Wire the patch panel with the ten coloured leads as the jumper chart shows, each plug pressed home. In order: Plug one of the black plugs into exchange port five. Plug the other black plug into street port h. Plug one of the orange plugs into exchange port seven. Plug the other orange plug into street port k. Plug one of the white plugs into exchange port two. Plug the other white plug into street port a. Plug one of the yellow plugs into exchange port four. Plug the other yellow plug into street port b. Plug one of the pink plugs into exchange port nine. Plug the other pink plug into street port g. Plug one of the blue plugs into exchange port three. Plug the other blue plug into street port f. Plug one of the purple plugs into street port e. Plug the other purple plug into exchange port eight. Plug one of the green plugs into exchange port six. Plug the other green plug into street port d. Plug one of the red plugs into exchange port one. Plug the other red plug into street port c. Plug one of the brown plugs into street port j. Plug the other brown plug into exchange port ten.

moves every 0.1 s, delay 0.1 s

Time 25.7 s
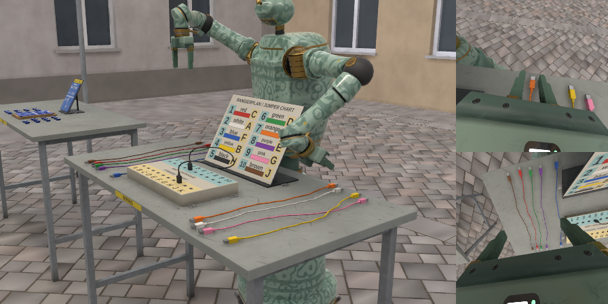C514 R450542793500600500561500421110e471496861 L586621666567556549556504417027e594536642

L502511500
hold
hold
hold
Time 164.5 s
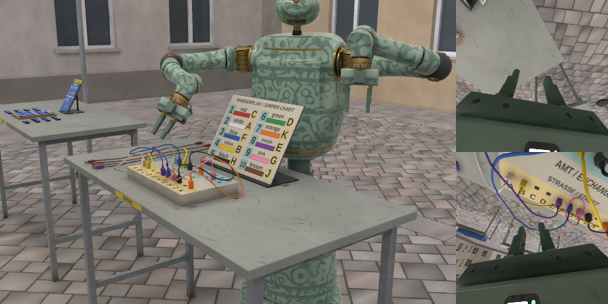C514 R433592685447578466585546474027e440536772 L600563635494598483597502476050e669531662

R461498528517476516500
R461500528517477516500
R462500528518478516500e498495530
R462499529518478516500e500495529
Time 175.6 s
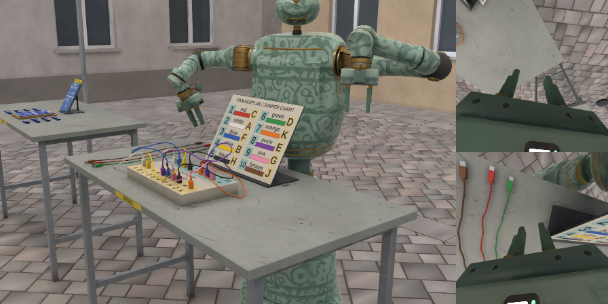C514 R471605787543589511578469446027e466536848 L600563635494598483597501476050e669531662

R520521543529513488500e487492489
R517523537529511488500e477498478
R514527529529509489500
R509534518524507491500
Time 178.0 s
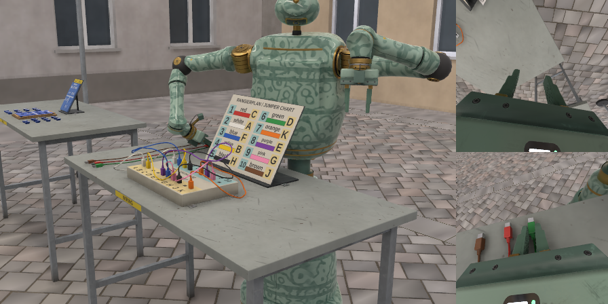C514 R485624812567559545556500417014e452536833 L599563635495598483597501476050e669531662

R519447510492500512500
R504452491490500514500e543474539
R488459472489500515500e527486521
R476473459490500514500e502501501
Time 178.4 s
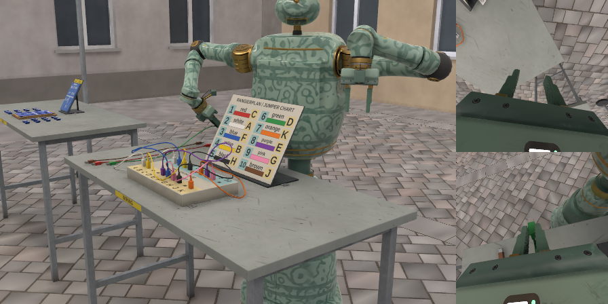C514 R487603808552578535557499418014e469524850 L600563635494598483597501476050e669531662

R469484451491500513500e483509487
R465488448491499512500e474512478
R465488446491500512500e473513476
R466488446491500513500
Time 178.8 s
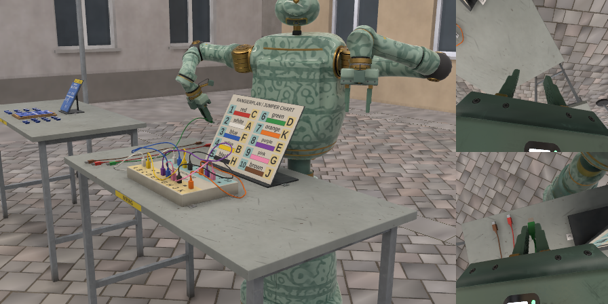C514 R472597786536590524557499418014e460528842 L599563635495598483597501476050e669532662

R468489445491500513500
R473491441490500513500
R479492439490500513500
R487494438491500513500
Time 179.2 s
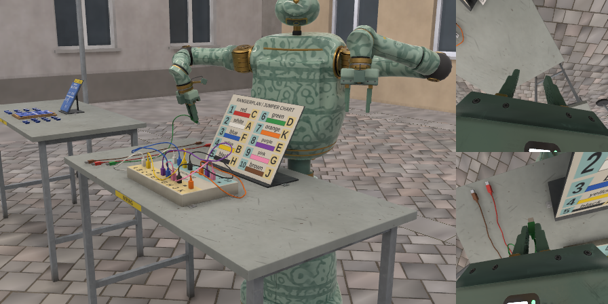C514 R462594763520597513558499418014e448533826 L599563635494598483597501476050e669532662

R492496436491500513500
R494496434490500513500e481505448
R495496435490500513500e486504447
R495495435490500513500e490506446
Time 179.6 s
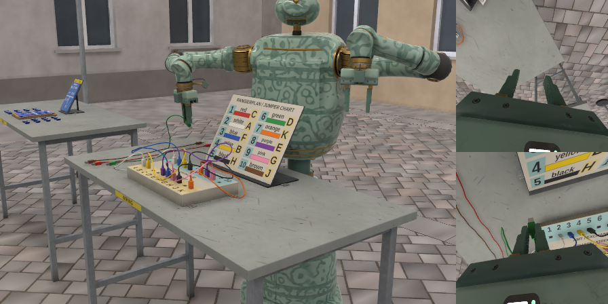C514 R458592732498600498558499419014e440536803 L599563635495598483597501476050e669531662

R496496435490500513500e494506446
R495496434490500513500
R496497435490499513500
R501503438490499514500
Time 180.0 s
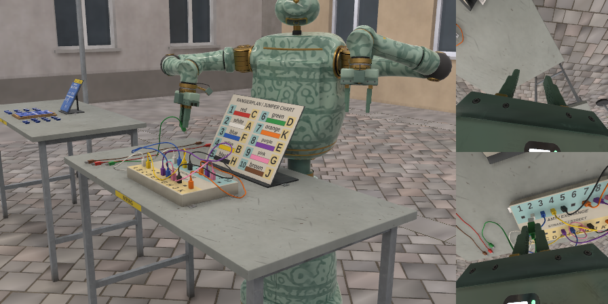C514 R456591707482597486558499419014e440539779 L599563635495598483597501476050e669531662

R507512441489500515500
R515526453489500516500
R522539466490500515500
R527545477493500510500
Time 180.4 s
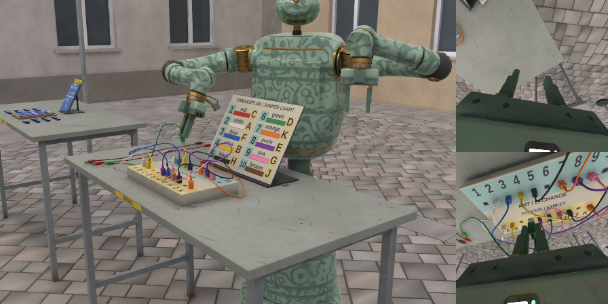C514 R461600684462588473559500419014e446549760 L599563635495598483597501476050e669531662

R527543485496499504500
R518528492
R508511497
R502502500
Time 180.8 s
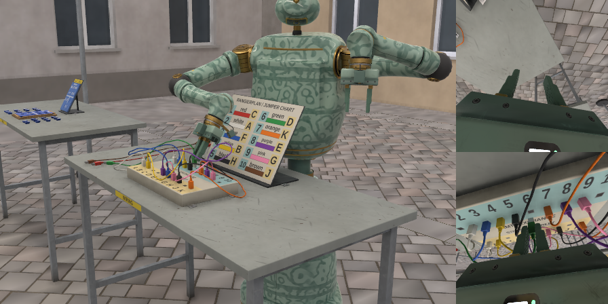C514 R470615679456584468559500419014e452557753 L600563635494598483597501476050e669531662

hold
hold
hold
R500504501501499501500
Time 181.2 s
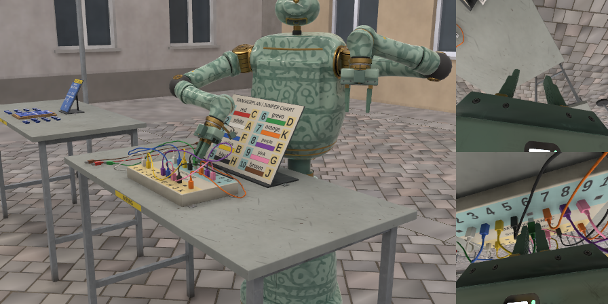C514 R470615679457584468559500420014e452557754 L600563635494598483597501476050e669531662

R500507501502498502500
R500506501
R500505501
R500507501
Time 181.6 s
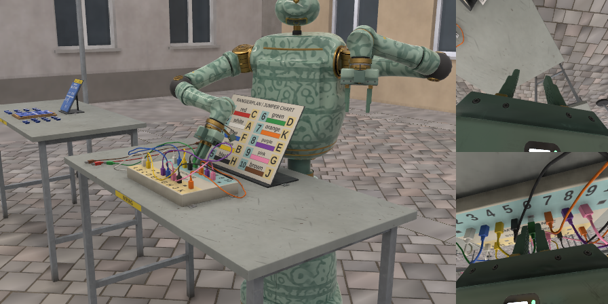C514 R470618679456584468561502421014e452558753 L600563635494598483597501476050e669531662

R501509500
R500508501
hold
R500503501
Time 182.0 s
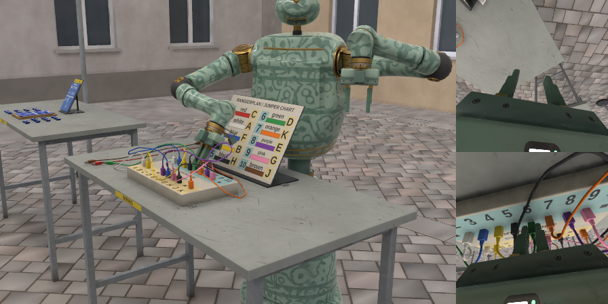C514 R470620679455584468561502421014e453560753 L600563635494598483597501476050e669531662

hold
R500504501
R498510500
R497517499
R496517499
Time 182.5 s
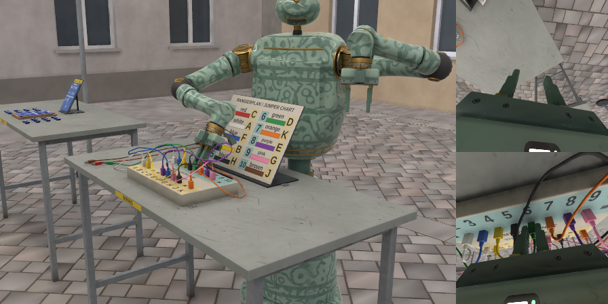C514 R470621679455583467561502421014e453561753 L600563635494598483597502476050e669531662

hold
R497513500
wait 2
R498507501
R500501502502500499513
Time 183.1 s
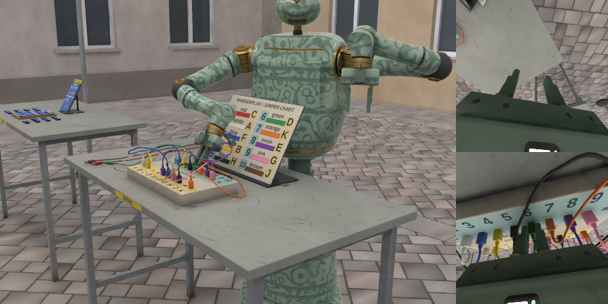C514 R470622679455583467561502421014e453561753 L600563635494598483597502476050e669531662

R500500502
hold
R501498501
R502495501
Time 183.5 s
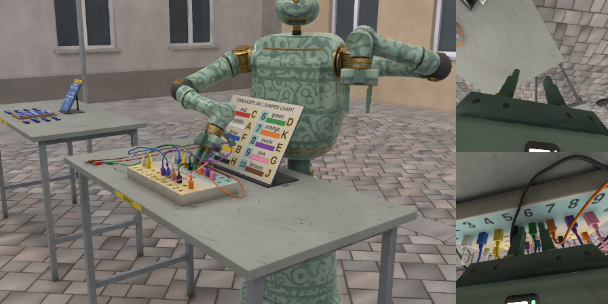C514 R470622679455584469561503421027e453561753 L599563635494598483597501476050e669531662

R507476506501499500500
R511455513504496502500e491475498
R504447517510490507500e490464496
R491449519516484511500
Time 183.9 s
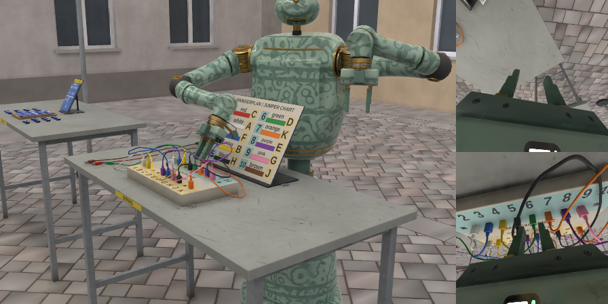C514 R473608683455584470565508424027e450551753 L599563635494598483597501476050e669531662

R476459522520480512500
R463473526522480513500
R454486530522480512500
R450495532522481511500
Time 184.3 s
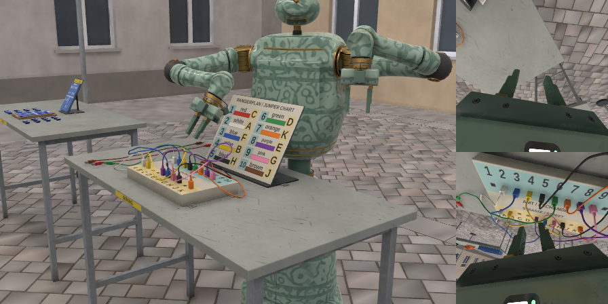C514 R461593693447582480579540453027e444540762 L599563635494598483597501476050e669531662

R448498533522481510500
R448500534522482510500
R449500533522482509500
R449500534524482508500
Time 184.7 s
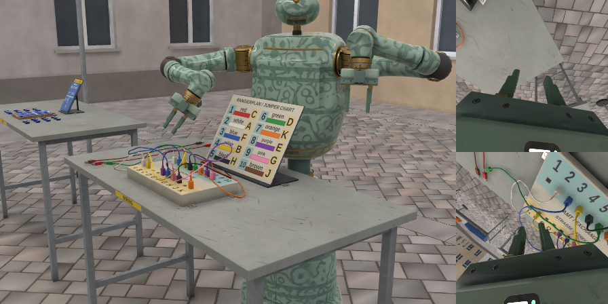C514 R438592707439578490579561493027e440540779 L599563635494598483597501476050e669531662

R449500534524482508500
R449500533524483507500
R448499533524483506500
R450500532525483506500
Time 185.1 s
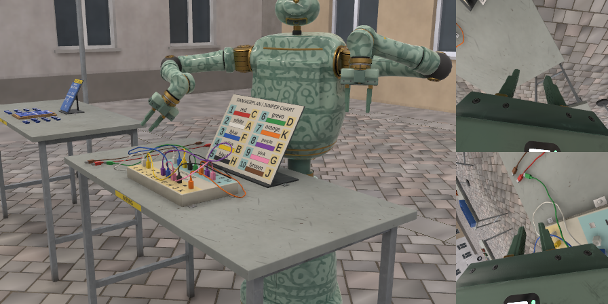C514 R415592722432573501568563537027e439539793 L599563635494598483597501476050e669531662

R452505531526483505500
R454512530527483504500
R459523526527484504500
R465534523527485504500
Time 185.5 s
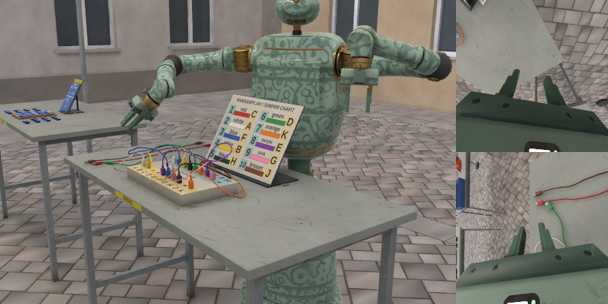C514 R393596735426566511550544574027e440541798 L599563635494598483597501476050e669531662

R472543518527485503500e500512487
R478549514526486501500
R484553510522489501500
R491551506515492501500
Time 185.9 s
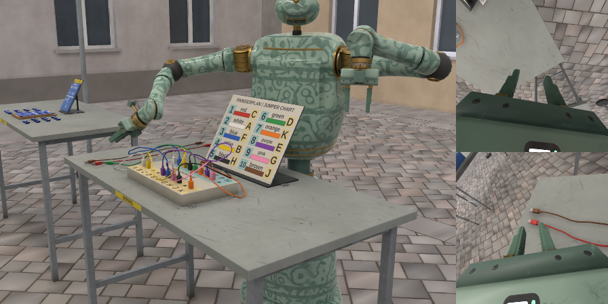C514 R381616743420557520531510594027e440548791 L599563635494598483597501476050e669531662

R497533502508495500500
R500513500
hold
hold
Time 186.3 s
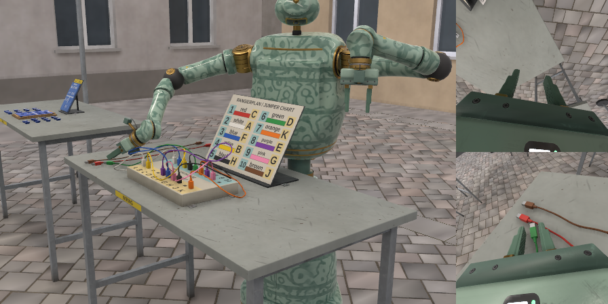C514 R379627744419554521526500597027e441553787 L599563635494598483597501476050e669531662

R501500500500500500500
hold
R501501500
R500505500500499500500
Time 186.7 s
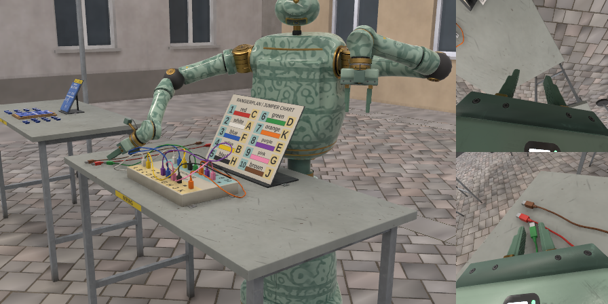C514 R379628744419554521525500597027e441553787 L599563635494598483597501476050e669531662

R499510500
R500513500500499500500
R501512499
R501507500
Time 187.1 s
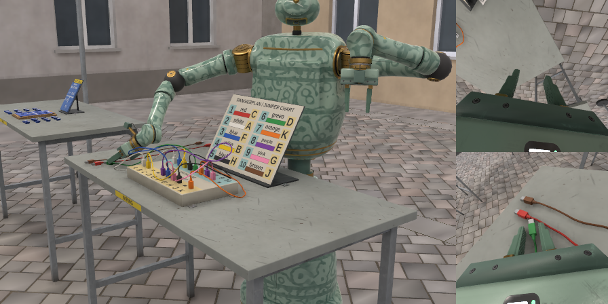C514 R379633744419554520524500597027e442556785 L599563635494598483597501476050e669531662

R500502501500500500473
hold
R500502500
hold
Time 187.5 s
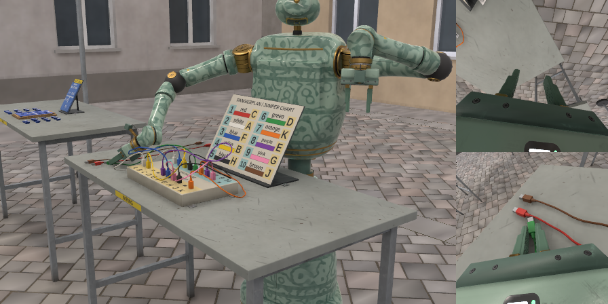C514 R379633745418554521524499597014e443556784 L600563635494598483597501476050e669531662

R501498498498500499500
R506479492494502499500
R511458487488505500500e493476514
R514449486481510499500e494474518
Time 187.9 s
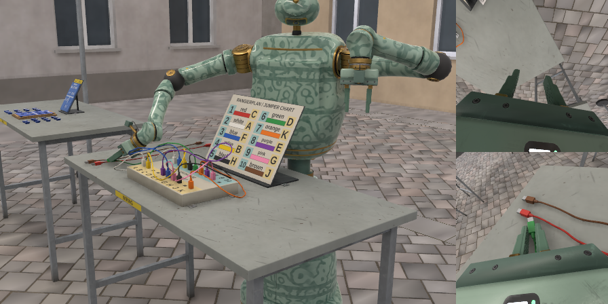C514 R381624741420557518527509596014e441551788 L599563635495598483597501476050e669531662

R515450486475513498500e496479519
R514452485473514498500
R514453484473515498500
R517457482473516497500
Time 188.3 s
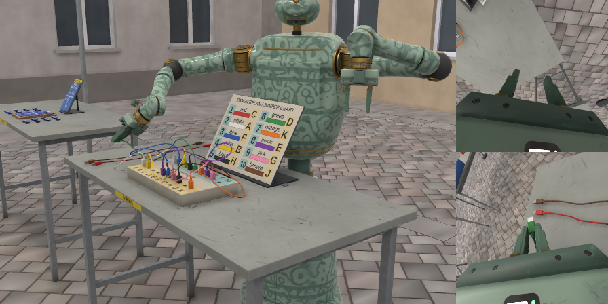C514 R388603734425565510547543577014e440542796 L599563635494598483597501476050e669532662

R520463479473517496500
R524473475474517495500
R528481470474517495500
R532489466475517494500
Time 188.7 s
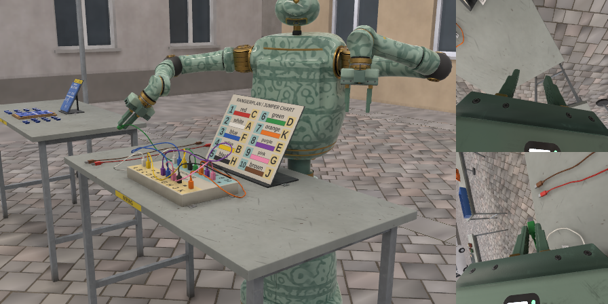C514 R399591723431572500566563540014e439540794 L599563635494598483597501476050e669532662

R535495463475518493500
R536498462476519493500e500501472
R537499461476519492500e501500471
R538498460476519491500e502501471
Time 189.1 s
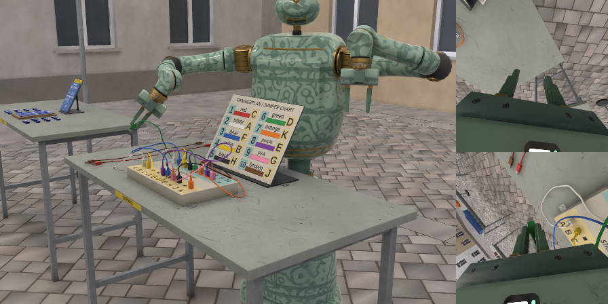C514 R415590706438578491578562495014e439540783 L599563635495598483597501476050e669531662

R537499462477519491500
R535500463478519490500
R534502463478519489500
R529508468478520488500
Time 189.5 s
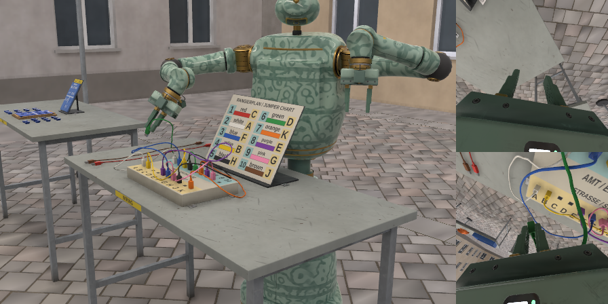C514 R433590687447582479577537448014e442542770 L599563635495598483597501476050e669531662

R524516472478520488500
R515526479479520487500
R507535485481518488500
R500545489487513491500
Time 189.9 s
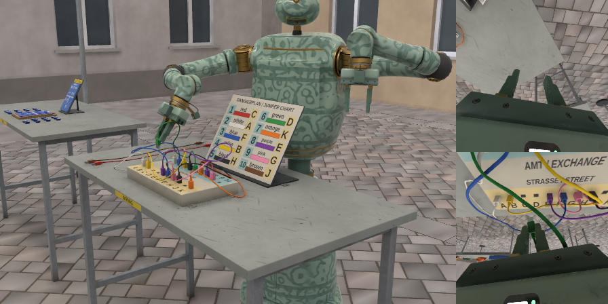C514 R439601679454584470564507423014e445550765 L600563635494598483597501476050e669531662

R496548494493506495500
R496533498497502499500e504513500
R498512501
R499501501500500500500
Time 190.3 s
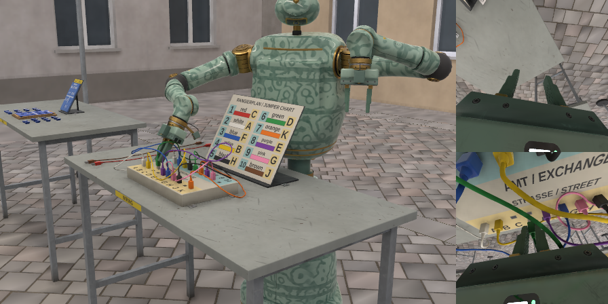C514 R437615677456584468559500419014e446557765 L599563635494598483597501476050e669531662

hold
hold
hold
R500503502
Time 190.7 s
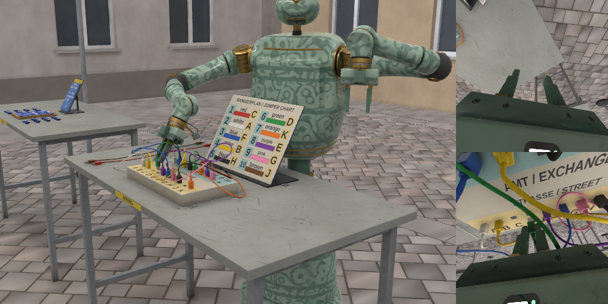C514 R437615677456584468559500419014e446557765 L599563635494598483597501476050e669531662

R500506502499500499500
R499506501
R499505501
R500507501
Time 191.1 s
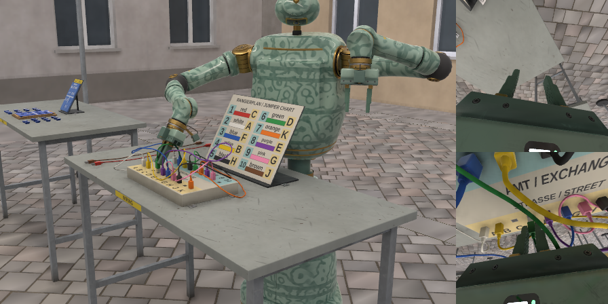C514 R437618678457584467559499419014e447558765 L599563635494598483597501476050e669531662

R501509501
R500507501
R500505501
hold
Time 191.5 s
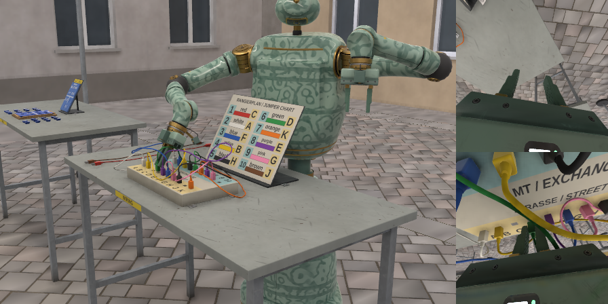C514 R437620678457584467559498419014e447559765 L600563635494598483597501476050e669531662

hold
R499510500
R498517499
R497517499
R497514499
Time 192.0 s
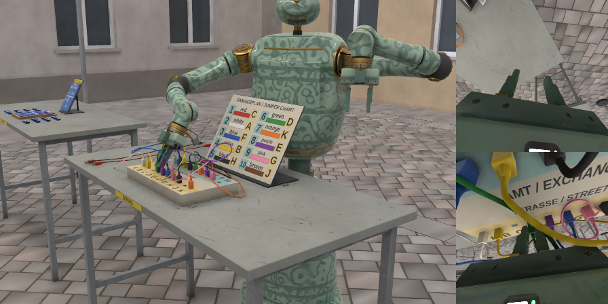C514 R437621678456583466559498419014e448560765 L600563635494598483597502476050e669531662

hold
hold
R499507501
R500501502501500499513
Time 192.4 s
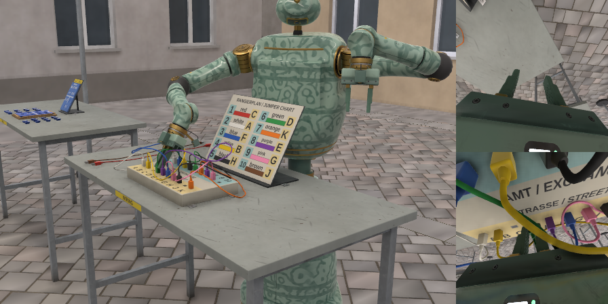C514 R437621678456583466559499419015e448560765 L600563635494598483597501476050e669532662

R501500502
hold
hold
R502495501
